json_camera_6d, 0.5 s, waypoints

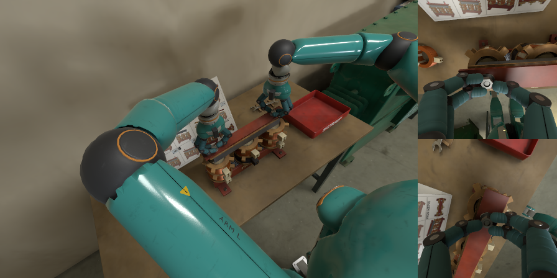R 241 -96 710, 16 60 78, 81 37 -46, 10, tips 0 -16 129, 12 13 131, -12 8 130. L 21 33 652, 14 63 76, 90 -39 16, 10, tips 0 16 129, 12 -14 131, -12 -8 130. Base. Camera 755, -16 -62 -77
{"right": {"position": [0.241, -0.096, 0.710], "rotation": [0.564, -0.706, 0.429, 0.809, 0.369, -0.457], "gripper": 0.010, "thumb": [0.000, -0.016, 0.129], "index": [0.012, 0.013, 0.131], "middle": [-0.012, 0.008, 0.130]}, "left": {"position": [0.021, 0.033, 0.652], "rotation": [-0.404, -0.666, 0.627, 0.904, -0.394, 0.164], "gripper": 0.010, "thumb": [0.000, 0.016, 0.129], "index": [0.012, -0.014, 0.131], "middle": [-0.012, -0.008, 0.130]}, "base": [0.000, 0.000, 0.000]}

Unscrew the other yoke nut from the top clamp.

{"right": {"position": [0.242, -0.097, 0.710], "rotation": [0.985, -0.089, -0.147, -0.020, 0.789, -0.614], "gripper": 0.025, "thumb": [0.000, -0.023, 0.129], "index": [0.012, 0.020, 0.130], "middle": [-0.012, 0.018, 0.131]}, "left": {"position": [0.019, 0.031, 0.653], "rotation": [0.522, -0.701, 0.486, 0.841, 0.331, -0.427], "gripper": 0.024, "thumb": [0.000, 0.020, 0.129], "index": [0.012, -0.019, 0.131], "middle": [-0.012, -0.022, 0.130]}, "base": [0.000, 0.000, 0.000]}
